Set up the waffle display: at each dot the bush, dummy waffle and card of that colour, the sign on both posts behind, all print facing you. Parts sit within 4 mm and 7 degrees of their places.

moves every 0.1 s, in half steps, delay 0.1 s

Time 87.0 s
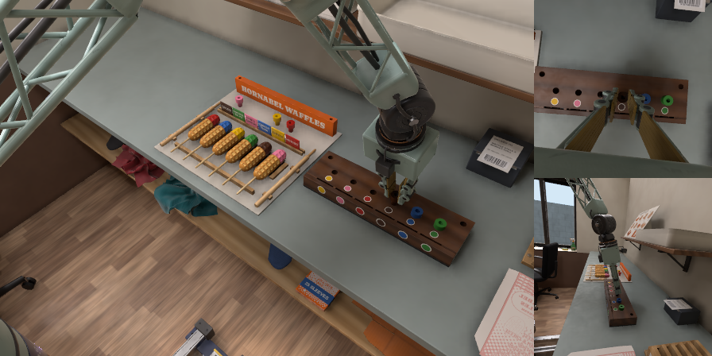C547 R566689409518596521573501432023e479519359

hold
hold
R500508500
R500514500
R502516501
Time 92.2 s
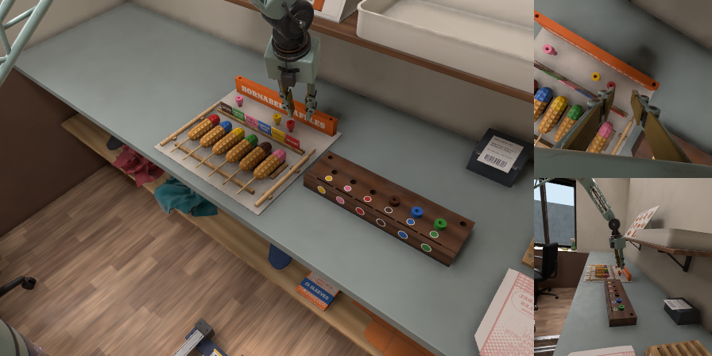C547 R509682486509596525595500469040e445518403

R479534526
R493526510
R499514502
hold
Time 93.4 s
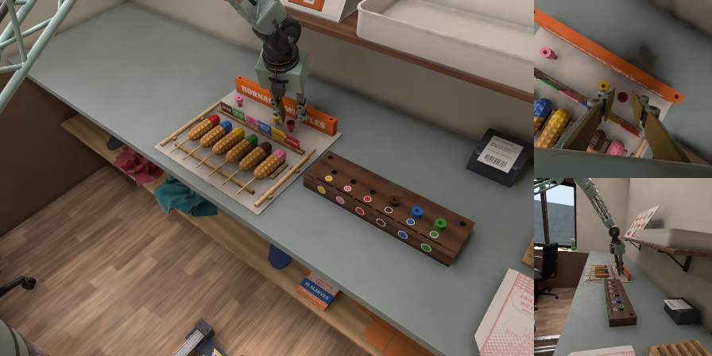C547 R505695491508596526595500470040e447527409

R498510499
hold
hold
hold
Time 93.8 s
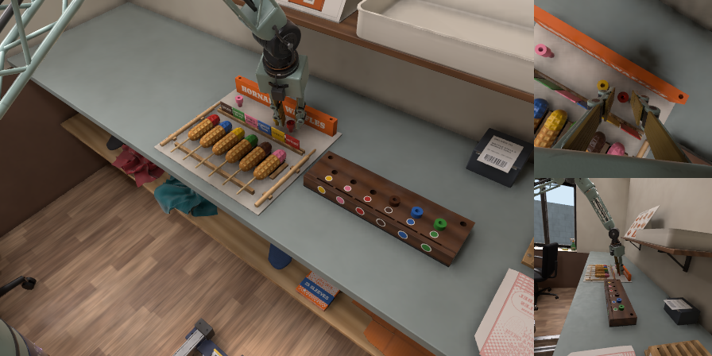C547 R505697491508596526595500469040e447528409

R502500501500500500460
hold
R500500500
hold
hold
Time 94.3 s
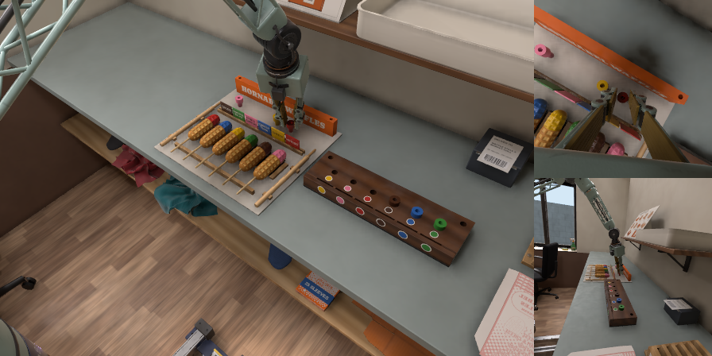C547 R505697491508596526595500469023e447528409

hold
hold
hold
R500484500
R501466498
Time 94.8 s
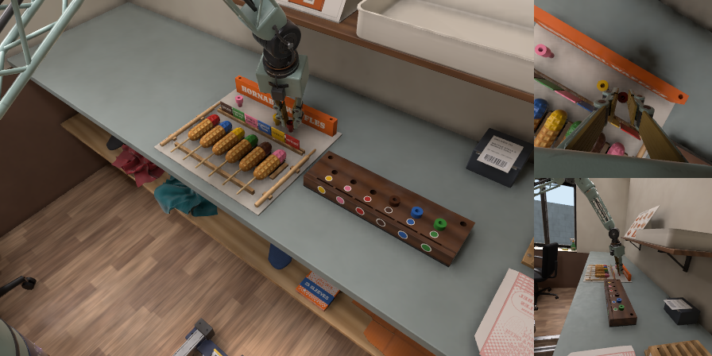C547 R505697491508596526595500469023e447527409

R507448490500502500500
R514446478499504502500
R532456453499508502500
R550470428499510502500
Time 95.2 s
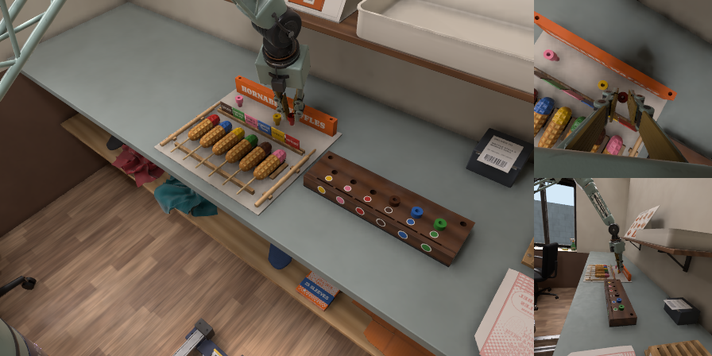C547 R507686488509596526595500467023e446519403

R562484416499514502500
R562488412499516502500
R561494414498516499500
R561494414498514499500
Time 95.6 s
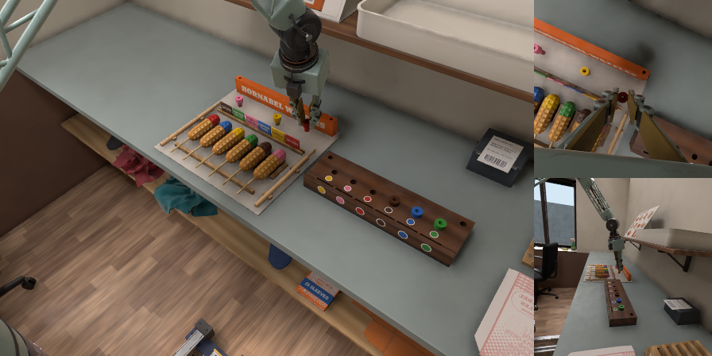C547 R520683470511596526591502458023e453514391

R561492414498516499500
R562492412497516501500
R560492413497516501500
R560494413498516499500
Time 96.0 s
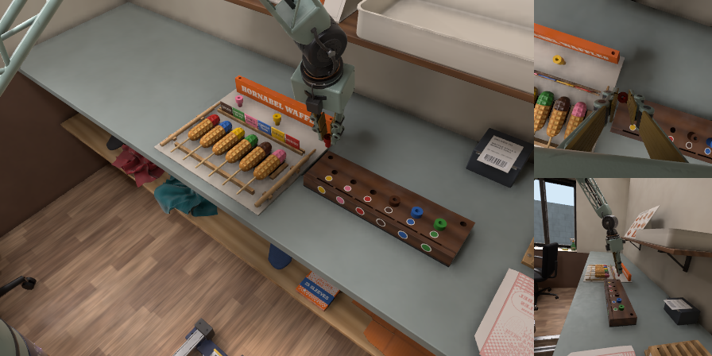C547 R533681451513596525585502448023e460512380

R560492413498516499500
R561492414498516499500
R561494415498516499500
R559502419498514499500
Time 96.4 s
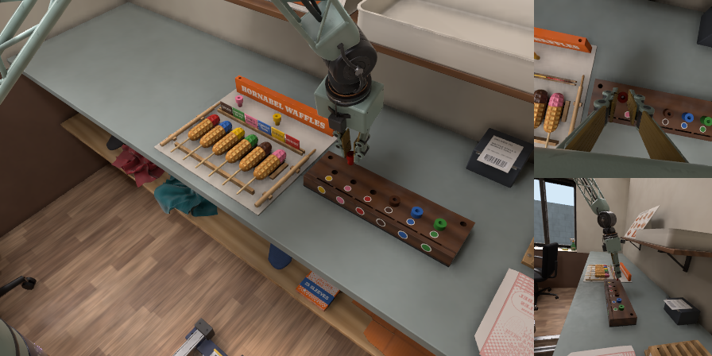C547 R546679432515596523579502438023e466510369

R548516434498510499500
R532530453496508498500
R515534476
R504530491
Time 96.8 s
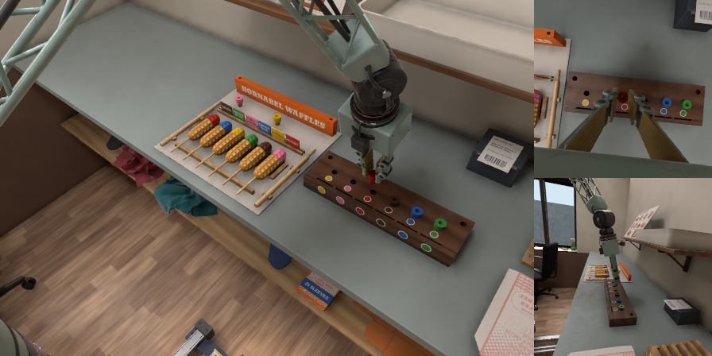C547 R555683419517596522574502433023e472514364

R500518500
R499506502500500500500
hold
hold
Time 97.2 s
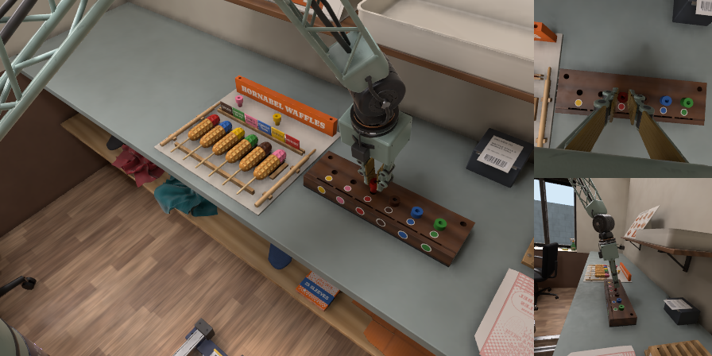C547 R555686418517596521574501433023e472515365

R500504500
R500508500
R500510500499500497500
R500508500
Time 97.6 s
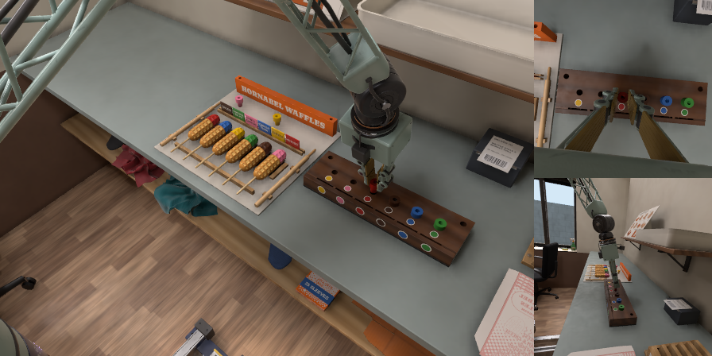C547 R555688418517596521574501433023e473516365

R500508500
R500508500
hold
R500502500
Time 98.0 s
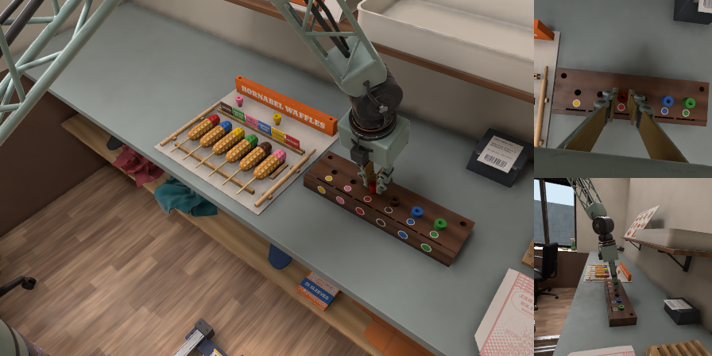C547 R555689418518596521574500433023e473517366

hold
hold
R500506500
R500514500
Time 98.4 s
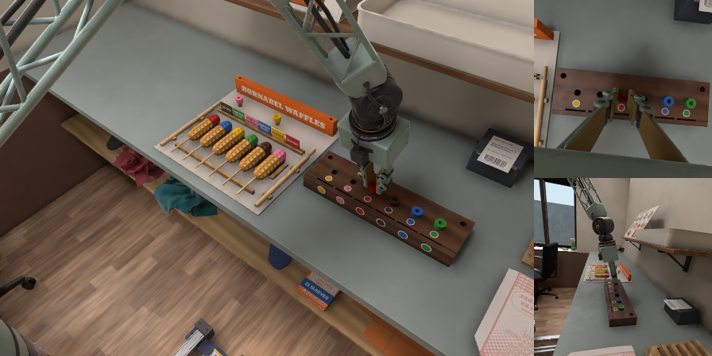C547 R555689418518596521574500433023e473517366

R500516500
R500512500
R500506500
R500506500500498500500
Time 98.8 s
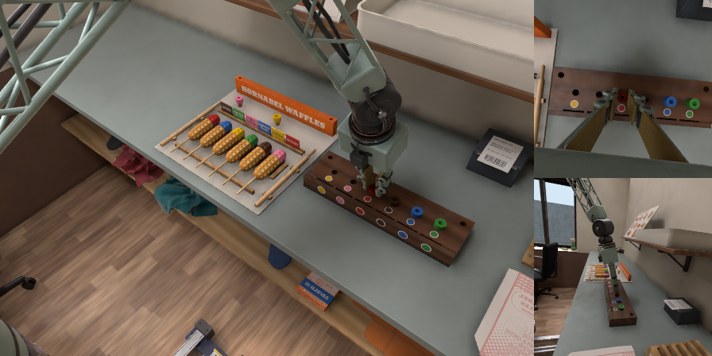C547 R555692418518596521574500433023e474519366

R500504500500484500500
R500504500500470500500
R500502500501462503500
R500502500502462501500
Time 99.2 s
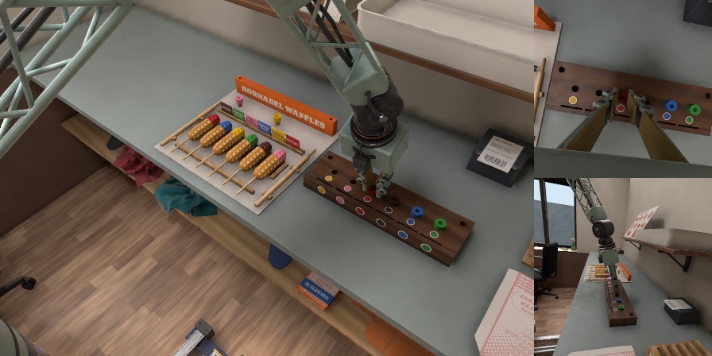C547 R555693418515596523583500444023e477520365

R503502499502462501500
R503502499502464501500
R503502499500476500500
R500502500
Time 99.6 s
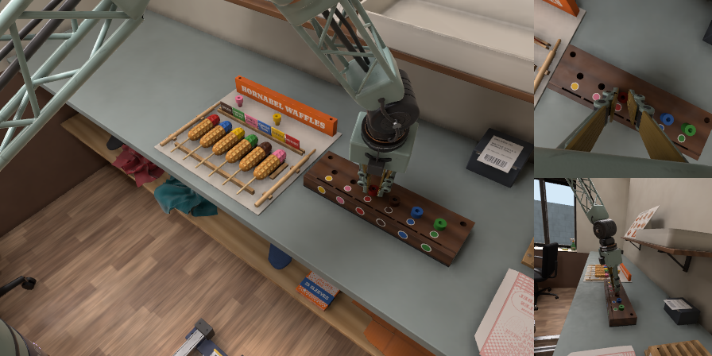C547 R555693418507596526595502468023e479523362

R500498500
R500496500
R500494500
hold
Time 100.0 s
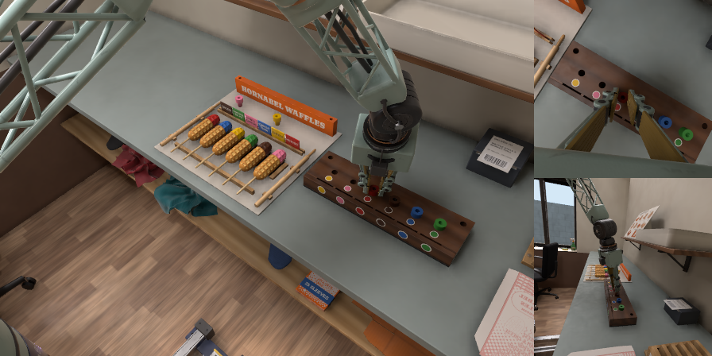C547 R555693418508596526595501470023e479522362

hold
R500494500500500500513
hold
hold
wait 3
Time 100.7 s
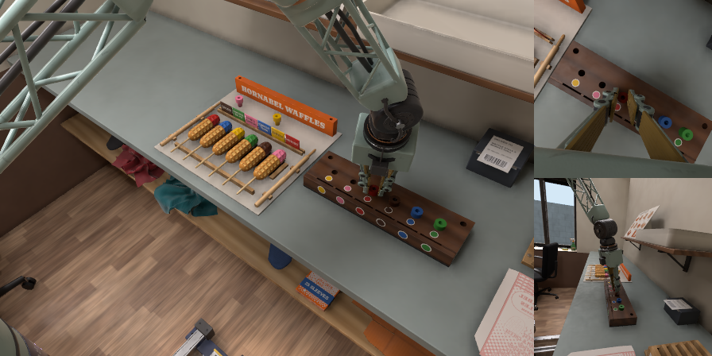C547 R555693418508596526595501470027e479522362

hold
hold
hold
hold
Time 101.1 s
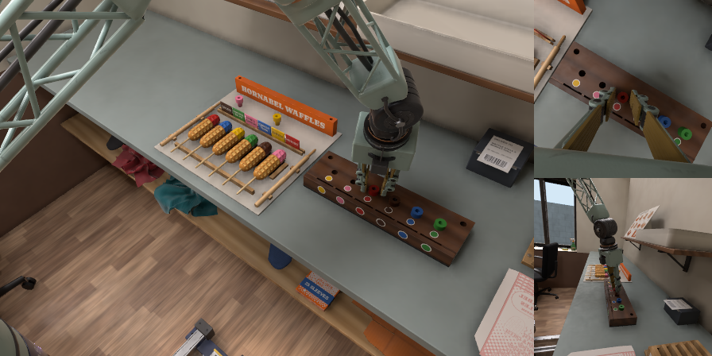C547 R555692418508596526595501470036e479522362

R500480500500500500504
R497460503
R483448519
R467456540
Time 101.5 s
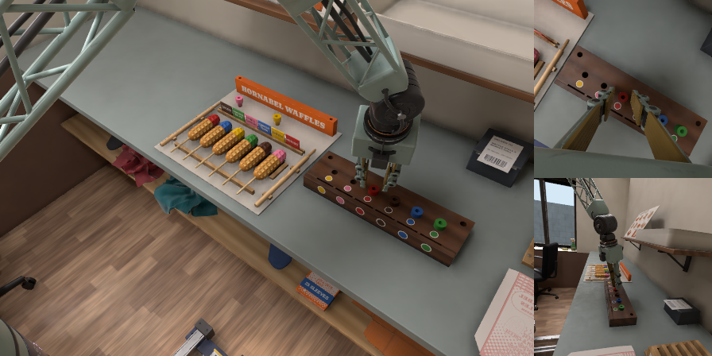C547 R554685420508596527595501470040e475517362

R448470562
R436484574
R430494582
R430498582
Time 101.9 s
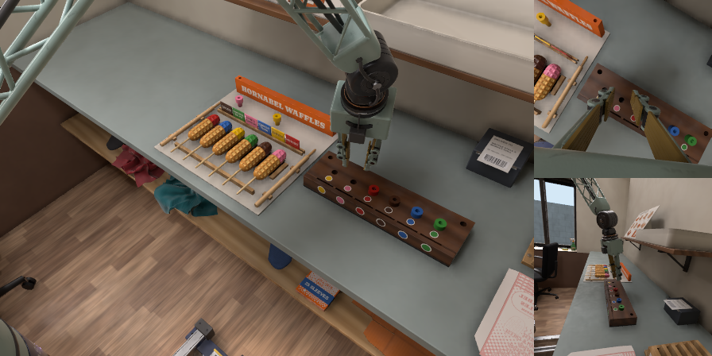C547 R541681435508596526595500470040e466512371

R429500580
R429500580
R430498580
R430500580
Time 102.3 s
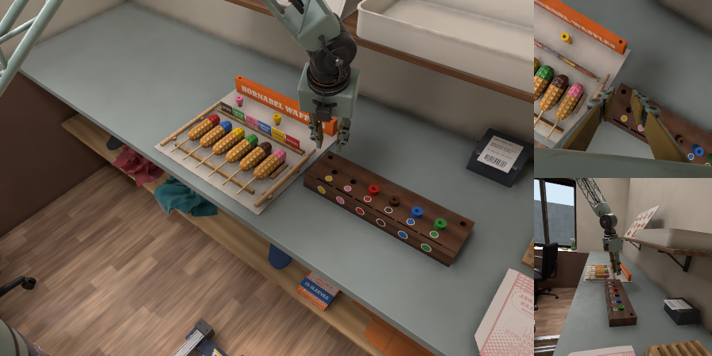C547 R526681453508596526595500470040e457511382

R430500582
R430500582
R430498580502500501500
R430498580
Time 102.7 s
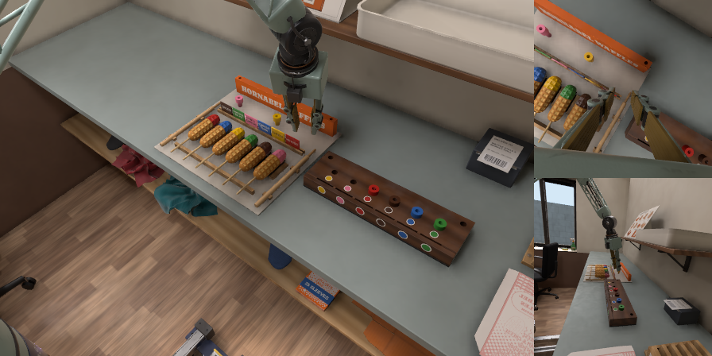C547 R511681470508596526595500469040e448511394

R430500582
R430500582
R429500580
R429500580
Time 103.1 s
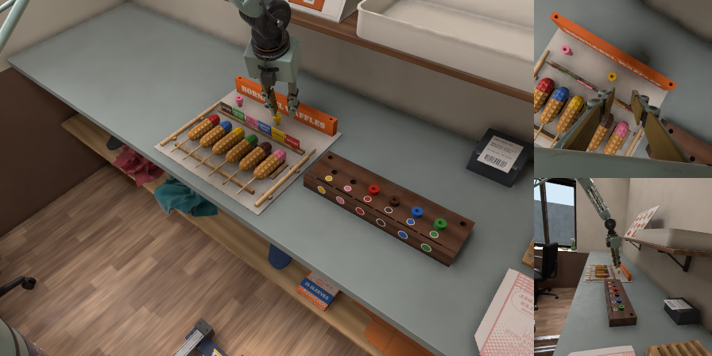C547 R496680488508596525595500469040e438513404

R430500580
R430500580
R430500582
R428502581
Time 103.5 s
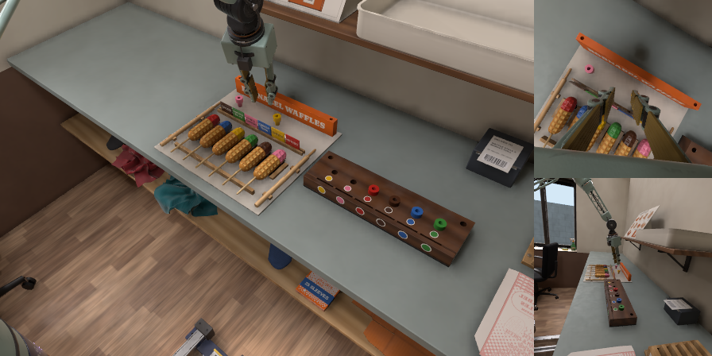C547 R481681506508596525595500469040e428516414

R431504579
R435508576
R444518565503500499500
R455526550
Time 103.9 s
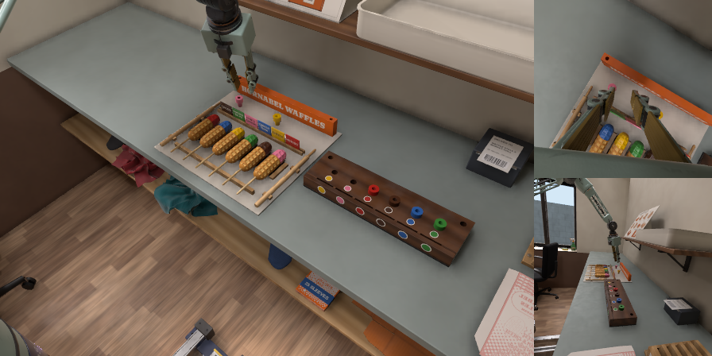C547 R468683522509596525595500469040e420522424

R474530528
R491528511
R499516502
hold
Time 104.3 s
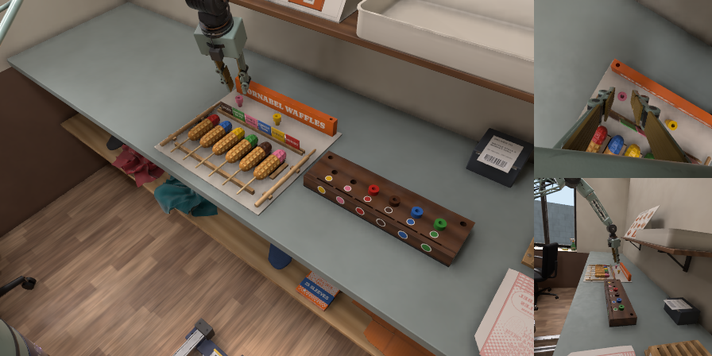C547 R464688526509596526595500469040e418526427

hold
hold
R501514498
R501528498
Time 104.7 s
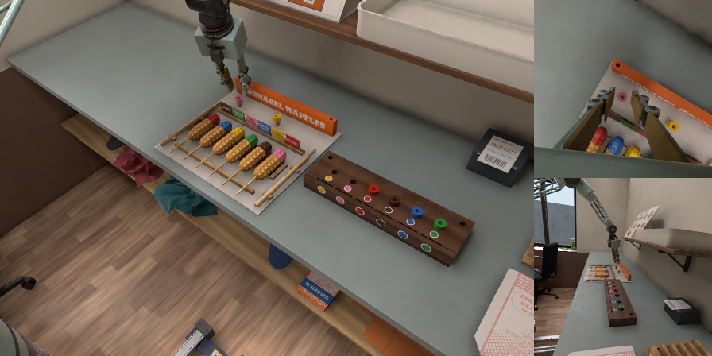C547 R464689526509596526595500469040e418526427

R500536500
R500532500
R500522500
R500516500
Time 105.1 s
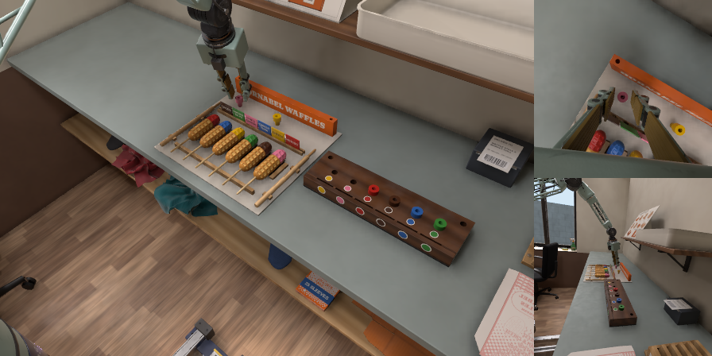C547 R464696526508596526595500469040e420530430

R500510500
hold
hold
R500498500500500500460
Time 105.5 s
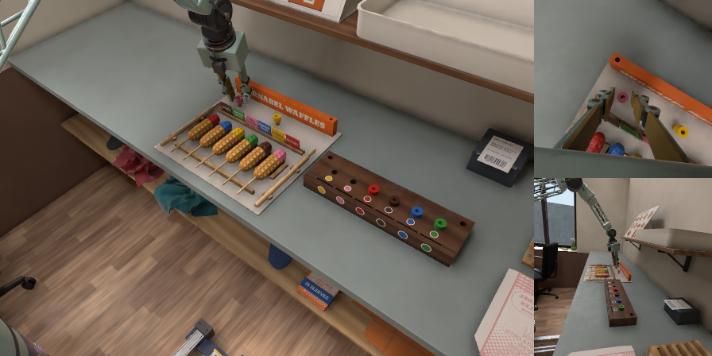C547 R464697526509596526595500469040e420531430

R500500500
hold
hold
hold
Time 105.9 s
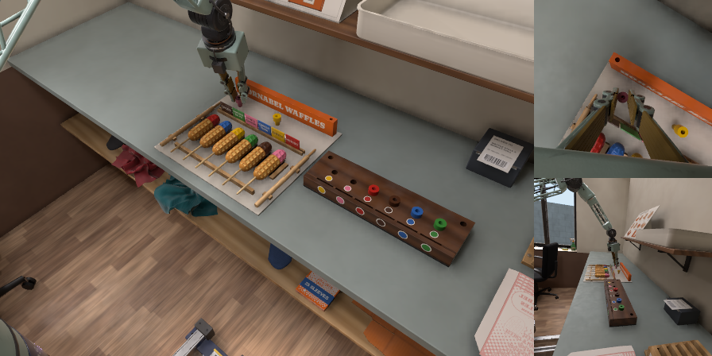C547 R464697526509596526595500469023e420531430

hold
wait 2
R500482500
R501464498
R508448488
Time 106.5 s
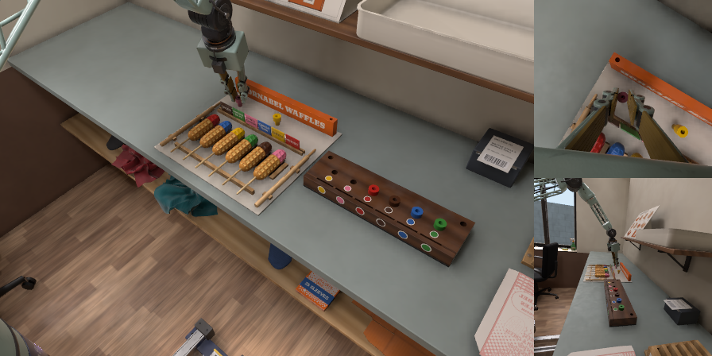C547 R464695526509596527595500469023e419529429

R520450476499502502500
R542458451499506502500
R560472431499508502500
R567484421499510502500
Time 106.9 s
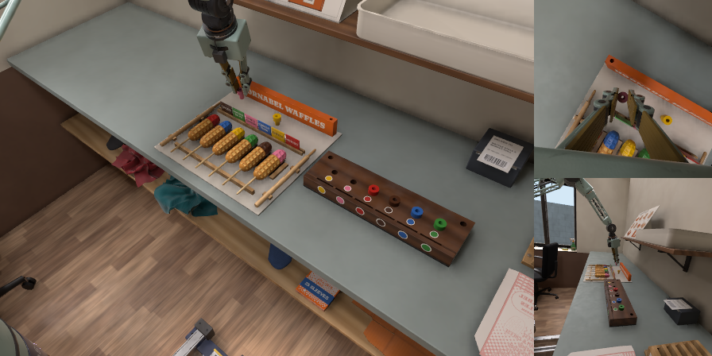C547 R470685518509596527594500467023e423520421

R569490417497510501500
R569494417496512498500
R570496418496512498500
R570496418498512499500
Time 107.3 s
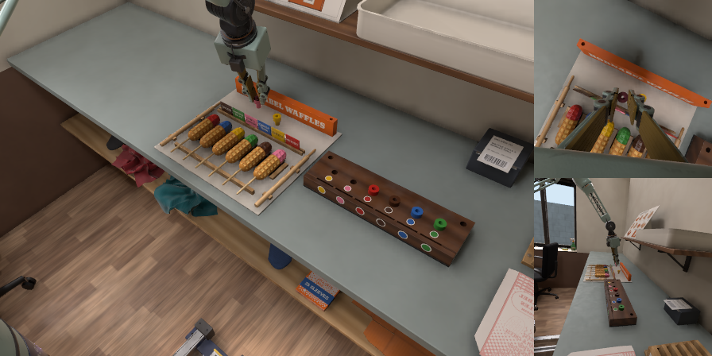C547 R485683500511596526591501459023e431515411

R569494415498512499500
R569494417498512499500
R569496417496512498500
R569496417496512500500
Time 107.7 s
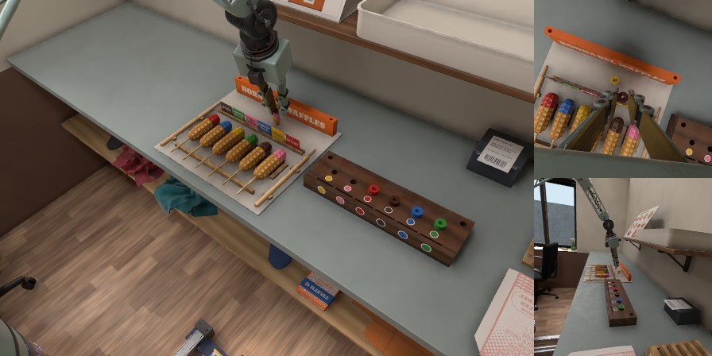C547 R500682482513596525588501452023e440511400

R569492417498512499500
R570494418498512499500
R569496417498512499500
R569496417496512498500
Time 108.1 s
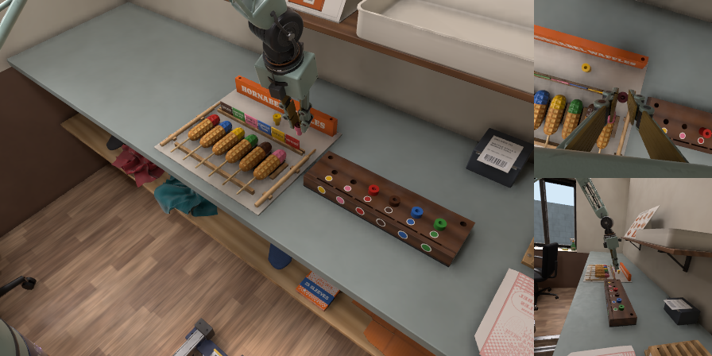C547 R514680464515596524583501444023e448508390

R570494418496512498500
R570494418498512499500
R570496418498512499500
R568498419498510499500
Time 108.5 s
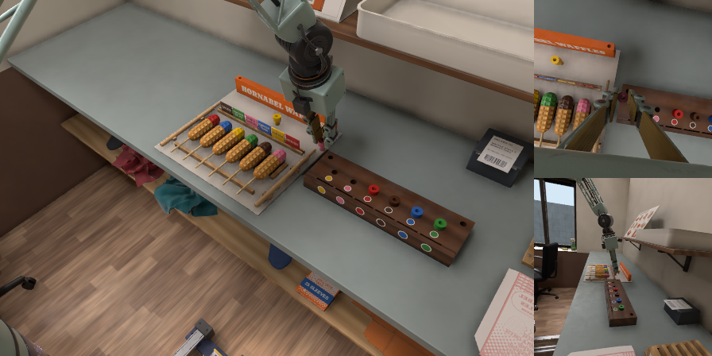C547 R529679446517596522578501437023e456507379

R564504422498510499500
R555518433499508497500
R540528450
R523534473497502497500
